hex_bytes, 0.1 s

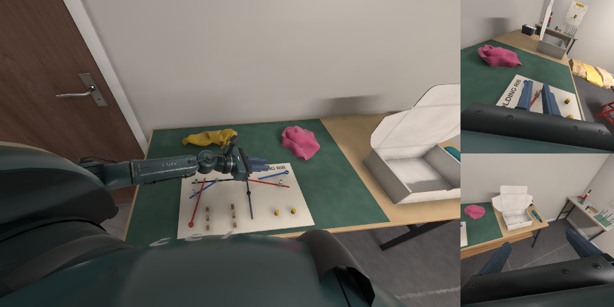R 602 66 -146, 46 48 75, 87 -43 -25, 110. L 118 506 397, 93 31 19, 22 -5 -97, 20. Base. Head 24 48. Camera 634, 0 75 67, 100 0 0

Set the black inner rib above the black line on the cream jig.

8008008008008008000007D07F28138B17E77DDD28800800800800800
